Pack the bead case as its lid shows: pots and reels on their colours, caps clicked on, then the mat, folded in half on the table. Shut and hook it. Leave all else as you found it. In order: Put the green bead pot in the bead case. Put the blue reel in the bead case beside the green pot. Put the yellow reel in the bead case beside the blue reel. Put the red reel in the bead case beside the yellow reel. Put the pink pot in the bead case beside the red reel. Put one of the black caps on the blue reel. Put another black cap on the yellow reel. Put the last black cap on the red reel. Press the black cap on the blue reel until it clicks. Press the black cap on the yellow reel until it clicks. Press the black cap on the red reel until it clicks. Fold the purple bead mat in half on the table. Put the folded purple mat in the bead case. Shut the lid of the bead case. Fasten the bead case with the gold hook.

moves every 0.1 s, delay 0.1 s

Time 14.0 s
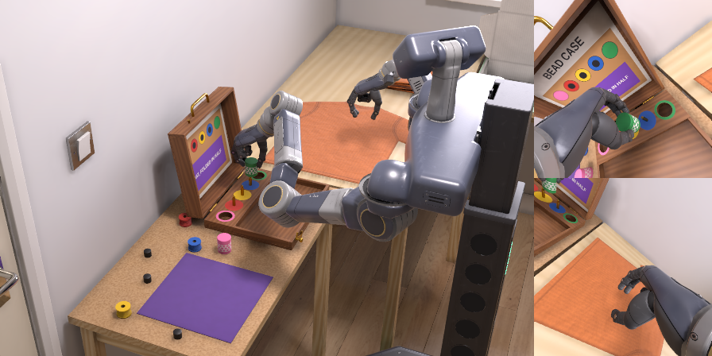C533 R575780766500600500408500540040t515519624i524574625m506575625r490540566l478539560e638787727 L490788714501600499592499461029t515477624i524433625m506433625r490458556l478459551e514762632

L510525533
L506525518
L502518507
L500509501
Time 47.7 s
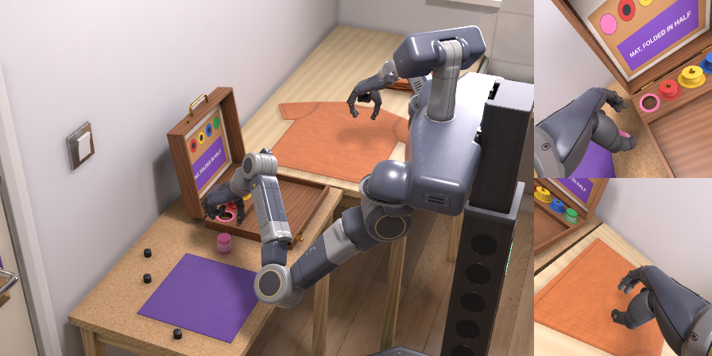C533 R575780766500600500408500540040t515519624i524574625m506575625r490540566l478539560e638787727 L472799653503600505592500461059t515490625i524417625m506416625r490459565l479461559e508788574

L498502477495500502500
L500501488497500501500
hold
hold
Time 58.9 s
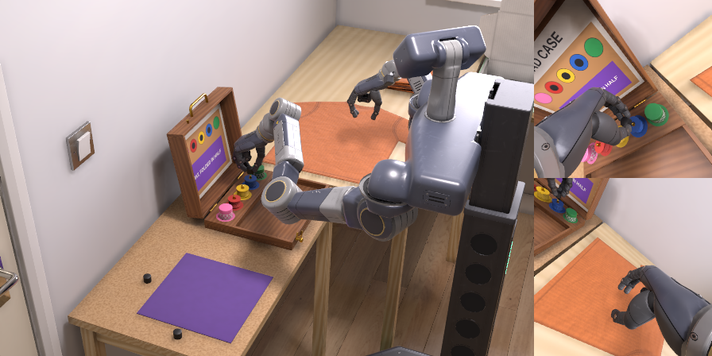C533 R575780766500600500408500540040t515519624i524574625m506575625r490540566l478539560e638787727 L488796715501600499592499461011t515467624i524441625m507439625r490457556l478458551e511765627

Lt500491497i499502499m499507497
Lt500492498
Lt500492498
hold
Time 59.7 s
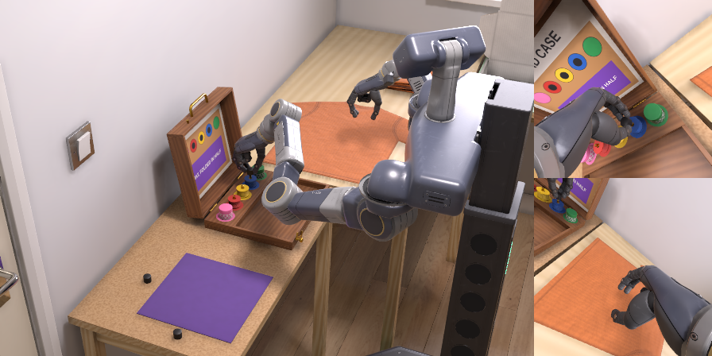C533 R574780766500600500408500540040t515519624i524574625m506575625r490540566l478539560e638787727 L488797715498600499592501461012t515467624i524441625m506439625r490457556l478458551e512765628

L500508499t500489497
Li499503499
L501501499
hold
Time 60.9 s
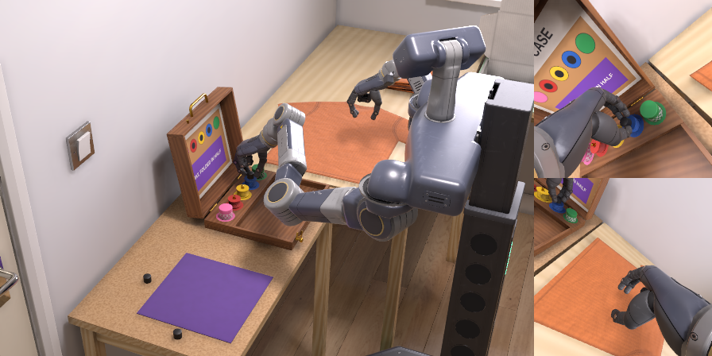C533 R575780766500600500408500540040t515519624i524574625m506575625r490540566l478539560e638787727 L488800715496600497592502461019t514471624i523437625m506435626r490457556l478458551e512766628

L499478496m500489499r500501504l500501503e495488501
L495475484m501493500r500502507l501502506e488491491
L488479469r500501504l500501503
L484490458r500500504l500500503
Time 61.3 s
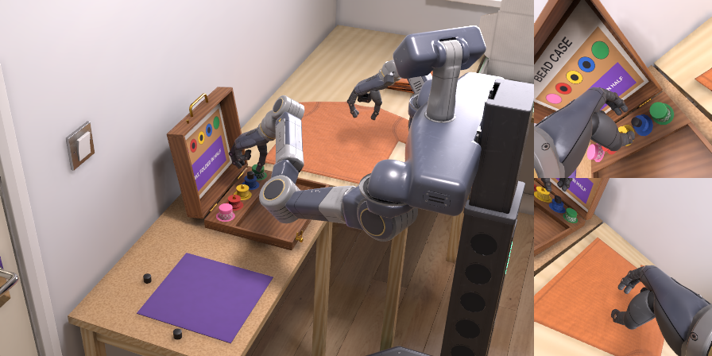C533 R575780766500600500408500540040t515519624i524574625m506575625r490540566l478539560e638787727 L486790708496600498592503461041t515481624i523426625m506424625r490459562l478461556e508764623

L482501451500500499500i500499501r500500502l500500502
L481506449r500500502e485519456
L481506449500500499500r500500502e488517455
L481506449l501500501e492517455
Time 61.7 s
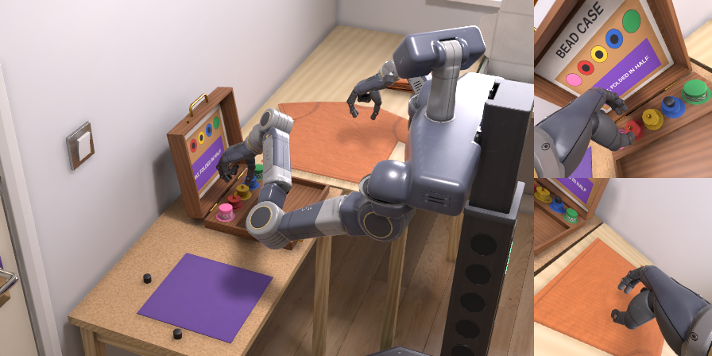C533 R574780766500600500408500540040t515519624i524574625m506575625r490540566l478539560e638787727 L477792687497600498592502461042t515481624i523425626m506425626r490459565l478461558e501772605

L480506449500500499500r500501501e497517456
L478506450r500501501e500515457
L476507452e502513459
L472508454500500499500e504511462
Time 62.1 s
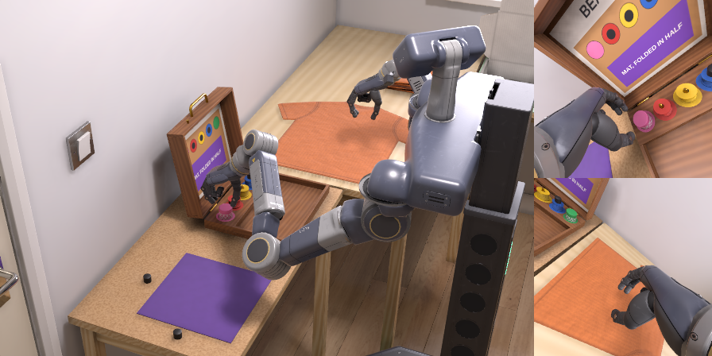C533 R575780766500600500408500540040t515519624i524574625m506575625r490540566l478539560e638787726 L467795666498600498592501461042t515481624i523425626m506425626r490460566l479461559e501779585

L469507457e505509465
L466507458e506506469
L465508459500500500500e506504472
L464508460501500500500e506503475
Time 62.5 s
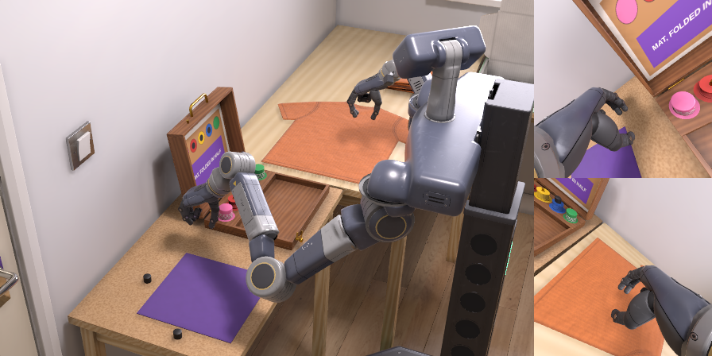C533 R575780766500600500408500540040t515519624i524574625m506575625r490540566l478539560e638787726 L453798647499600499592501460042t515481624i523425626m506425626r490460566l479461559e503782571

L464508460e505502478
L464507460
L465507460500500499500
L466507460
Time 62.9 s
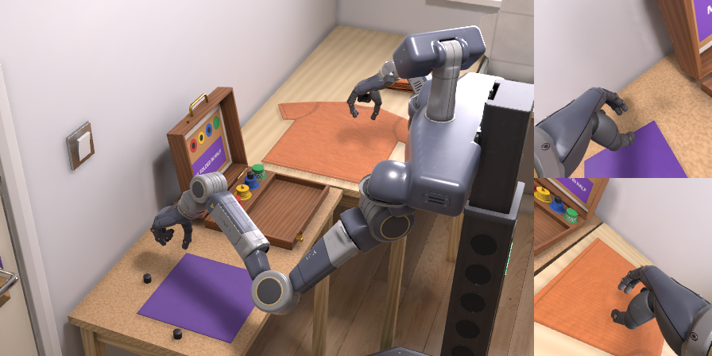C533 R575780766500600500408500540040t515519624i524574625m506575625r490540566l478539560e638787727 L437802630500600499592500460042t515481624i523425626m506425626r490460566l479461559e505782563

L467507463
L474505471
L483503480501500500500e499495493
L492501489
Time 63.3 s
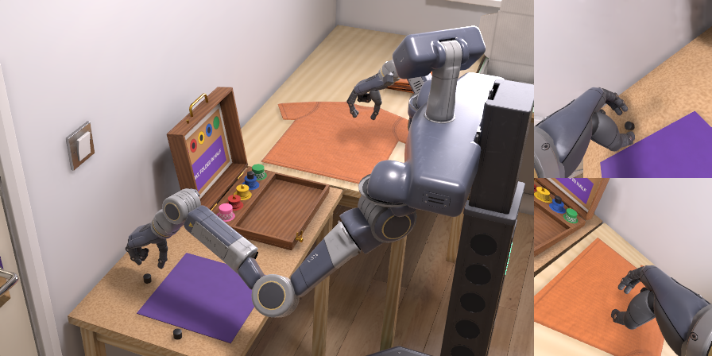C533 R574780766500600500408500540040t515519624i524574625m506575625r490540566l478539560e638787727 L425805618501600500592499460042t515481624i523425626m506425626r490460566l479461559e505780559

L498500496
hold
hold
hold
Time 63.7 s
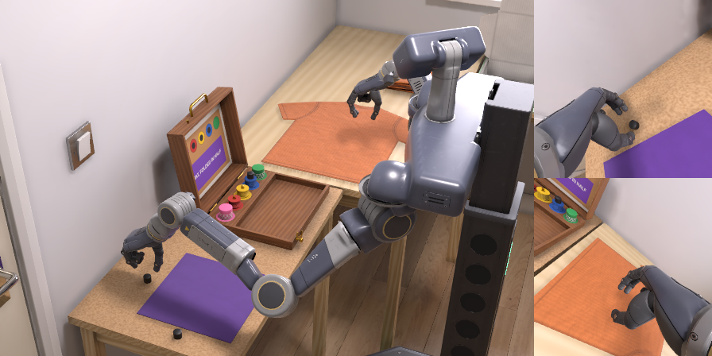C533 R574780766500600500408500540040t515519624i524574625m506575625r490540566l478539560e638787727 L424805617501600500592499460042t515481624i523425626m506425626r490460566l479461559e505780559

hold
L501500500
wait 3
L501508499t500492500i500510500m500509500
L501516499t500488500i500513500m500513500
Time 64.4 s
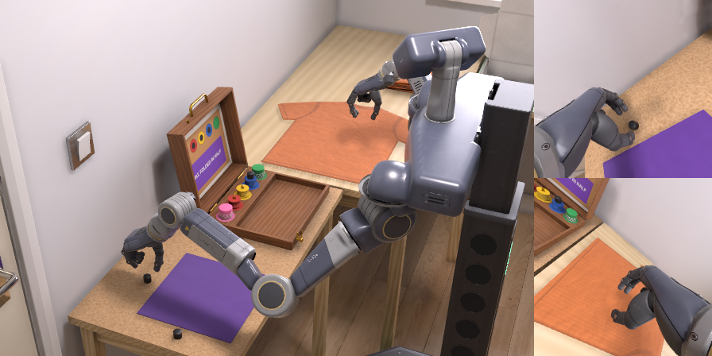C533 R575780766500600500408500540040t515519624i524574625m506575625r490540566l478539560e638787727 L424806617501600500592499460038t515480624i523427626m507426626r490460566l479461559e505781559

L500520499t500489500i500513499m500513499
L500517499t500494500m500506499
L501510500t500497500m500503500
L501503500t500499500i500501500m500500501
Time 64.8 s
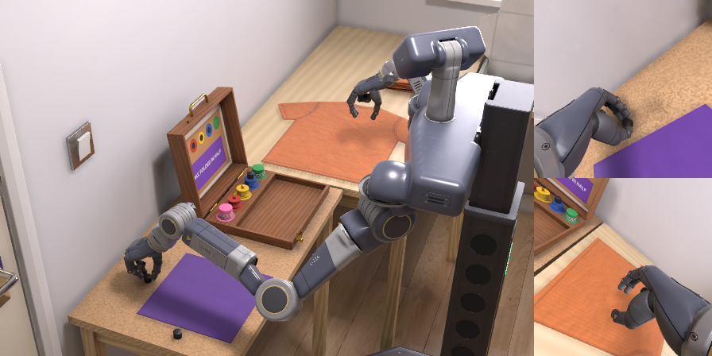C533 R574780766500600500408500540040t515519624i524574625m506575625r490540566l478539560e638787727 L424813617501600500592499460016t515470624i523439625m507438625r490460566l479461559e507783560

Lt500494498i500503499m500503499r500500499
Lt501486496i499506498m499507497r500500497l500500498
Lt502481493i498509497m499510495
Lr500500497l501500497
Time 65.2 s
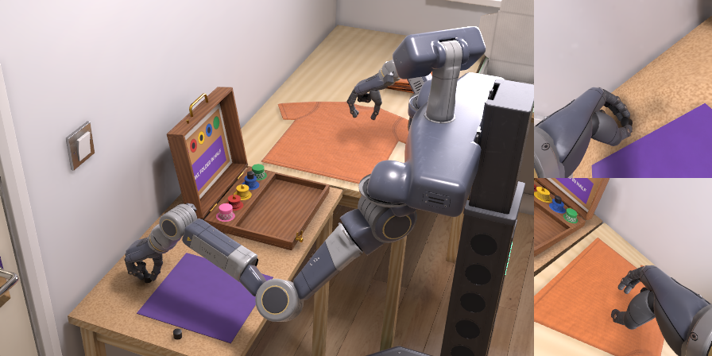C533 R574780766500600500408500540040t515519624i524574625m506575625r490540566l478539560e638787727 L424814617501600500592499460012t515467624i523441625m506439625r490460564l479460558e507784560

Lt501482494i499510497m500511496r500500497
L501497499r500500497l501499498
L501487499r500500497l500500498
L501475500t501483494i498508497m499510495r500500497l500500498
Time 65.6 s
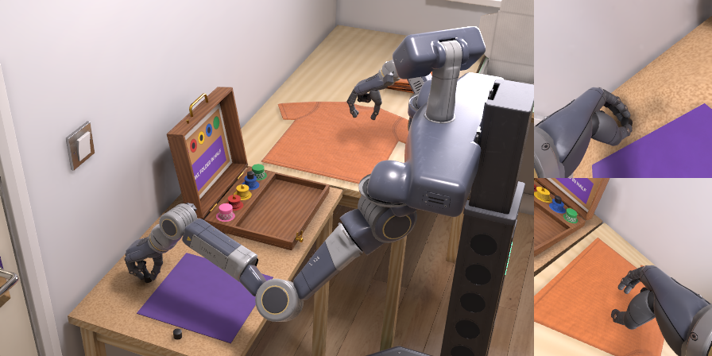C533 R574780766500600500408500540040t515519624i524574625m506575625r490540566l478539560e638787727 L425813617501600500592499460011t516467624i524442625m506440625r490460561l479460555e507784560

L506464505t501486495i498506498m499508496l500500498
L513460513t500488496i499505498m500507497r500499497l500499498e489483501
L524472525l500499498
L534488536
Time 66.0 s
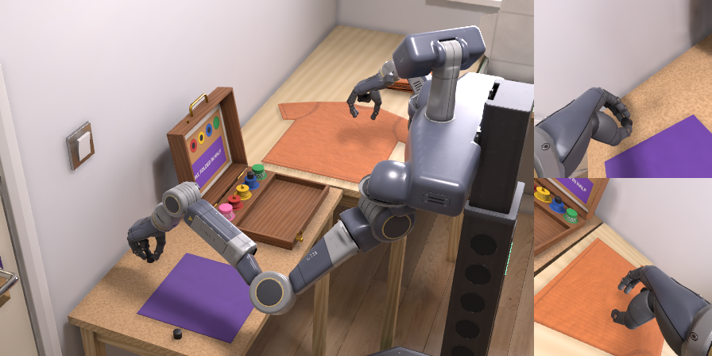C533 R574780766500600500408500540040t515519624i524574625m506575625r490540566l478539560e638787727 L430797623500600500592500460012t515468624i524442625m506440625r491459557l479459552e503778560

L539497541r499499499l500499499
L539498541
L539498541e496501519
L539498541r500498499
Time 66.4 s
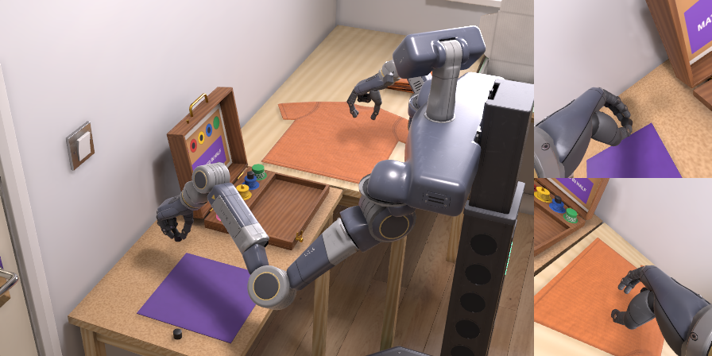C533 R574780766500600500408500540040t515519624i524574625m506575625r490540566l478539560e638787727 L445796639500600500592500460012t515468624i524442625m507440625r490459556l478458551e503780566

L539497541500500500500
L538497541
L536497542e495495532
L533497545e495491535
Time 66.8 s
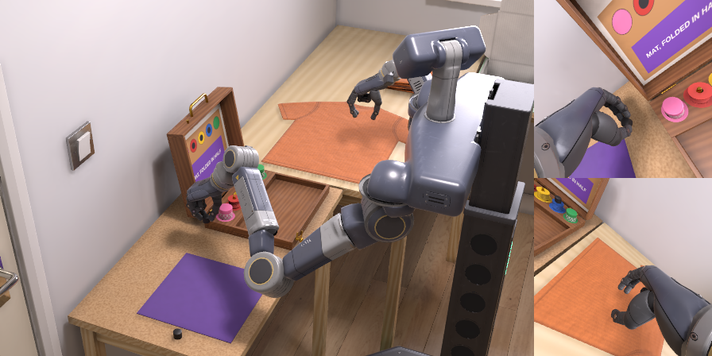C533 R575780766500600500408500540040t515519624i524574625m506575625r490540566l478539560e638787727 L463795660500600500592500460012t515468624i524442625m507440625r490457556l478458551e501780581

L529498548e497489540
L525498549t501487496m499508496e499488543
L522498551e502487545
L520498551e506485546
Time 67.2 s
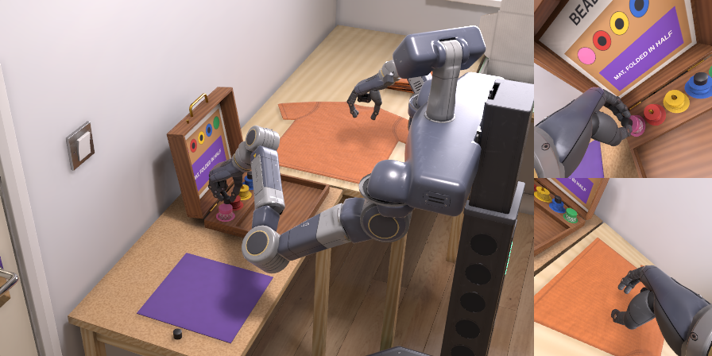C533 R575780766500600500408500540040t515519624i524574625m506575625r490540566l478539560e638787727 L475794682501600500592499460012t516468624i524442625m506440625r490457556l478458551e500774599

L519498549t501486495i498506498e509485543
L517499543t501485495m500508496e510486538
L512502528m500509496
L506505514t501483495i499508498
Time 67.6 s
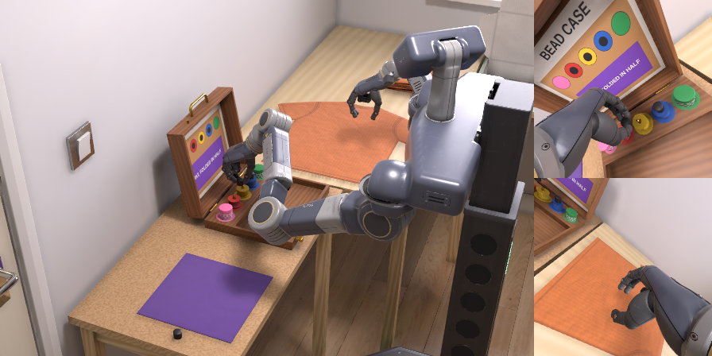C533 R575780766500600500408500540040t515519624i524574625m506575625r490540566l478539560e638787727 L482795701501600499592499460012t516468624i523442625m506440625r490457556l478458551e504769615

L502504504t501482494i499508497m499510495
hold
Lt500484495i498507498m499509496
Lt500485495i499506498
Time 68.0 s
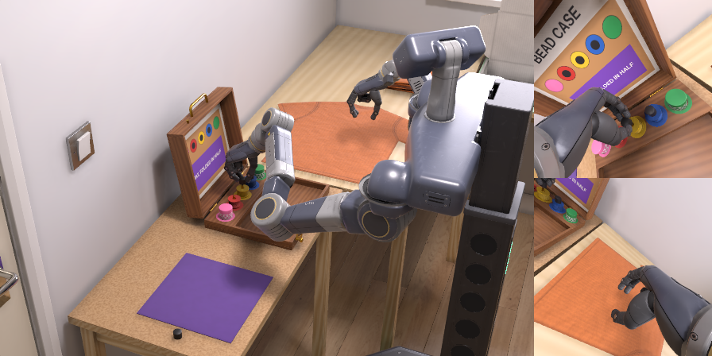C533 R574780766500600500408500540040t515519624i524574625m506575625r490540566l478539560e638787727 L482796702500600500592500460011t516468624i524442625m506440625r490457556l478458551e505769616

hold
Lt500486496m500508497
Lt500487496i499505498
hold
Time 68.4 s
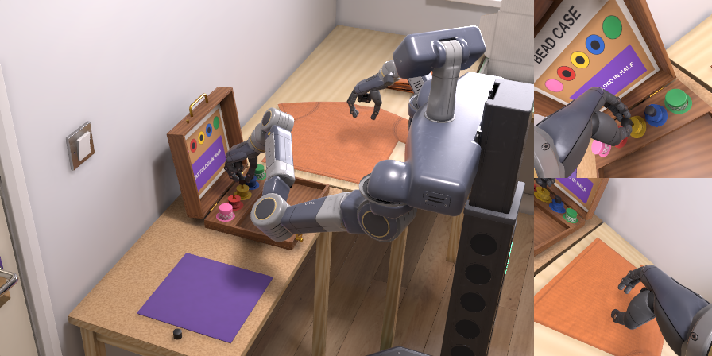C533 R575780766500600500408500540040t515519624i524574625m506575625r490540566l478539560e638787727 L482796702500600500592500460012t515468624i524442625m506440625r490457556l478458551e505769616

L500499498t501488496
Li499504499m500507497
hold
Li499505498
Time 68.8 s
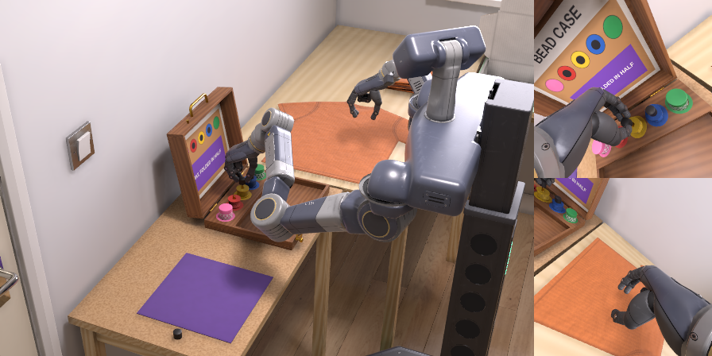C533 R575780766500600500408500540040t515519624i524574625m506575625r490540566l478539560e638787727 L482796702500600500592500460012t515468624i524442625m506440625r490457556l478458551e505769616

Lm500508496
hold
L500501499500500501500t500486496i499506498
L501504499499500502500t501483495m500509496
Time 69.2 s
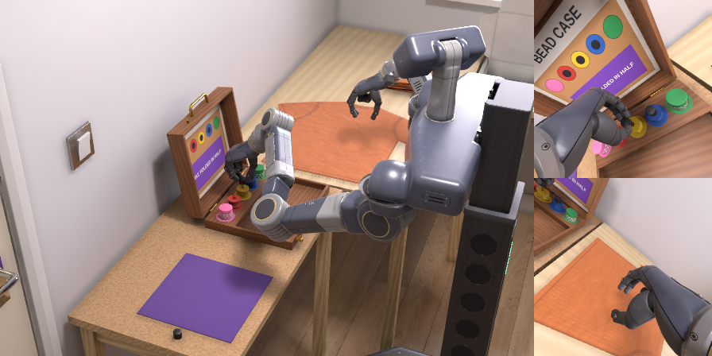C533 R575780766500600500408500540040t515519624i524574625m506575625r490540566l478539560e638787727 L482796702500600500592500460012t515468624i524442624m506440625r490457556l478458551e505769616

L501506499499500502500i498507498
L501507498
L500506498t500485495i498506498
L500503499t500486496m499508497
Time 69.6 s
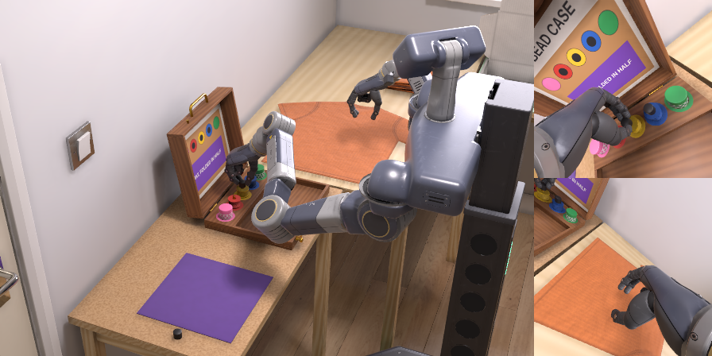C533 R575780766500600500408500540040t515519624i524574625m506575625r490540566l478539560e638787727 L482799702498600499592501460012t515468624i523442625m507440625r490457556l478458551e505770616

Lt500488496i499505498m499507497
Lt500489497
Lt500490497i500504499
Lt500495499i500502500m500504499
L501500498t500499500i499500500m501500500
